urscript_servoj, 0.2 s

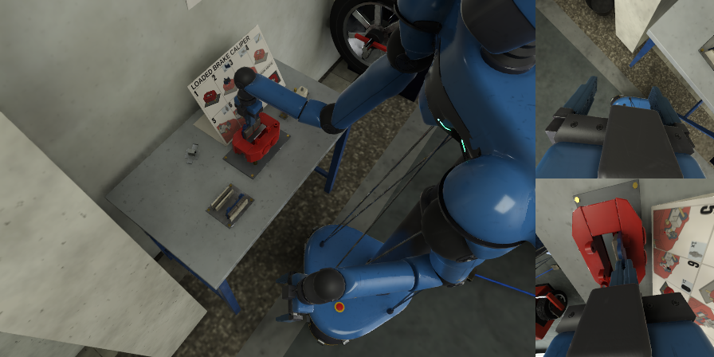R joints 26 17 86 0 -103 -79, 488 -413 160, -2 1 -100, 80 -59 -2, 5. L joints 11 -27 133 5 -77 -11, 369 250 203, 48 0 -88, 0 -100 0, 94. Torso joints 845. Base. Camera 387 443 1274, 2 -48 -88, -100 -2 -2
servoj([0.4494, 0.2887, 1.4983, -0.0005, -1.8060, -1.3830]) # right
rq_move(243) # right
servoj([0.1891, -0.4692, 2.3128, 0.0936, -1.3496, -0.1878]) # left
rq_move(0) # left
set_torso([0.845])
set_base([0.000, 0.000, 0.0000])

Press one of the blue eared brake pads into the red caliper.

servoj([0.4500, 0.2865, 1.4999, -0.0003, -1.8059, -1.3835]) # right
rq_move(255) # right
servoj([0.1906, -0.4701, 2.3129, 0.0947, -1.3486, -0.1894]) # left
set_base([0.000, 0.000, 0.0001])
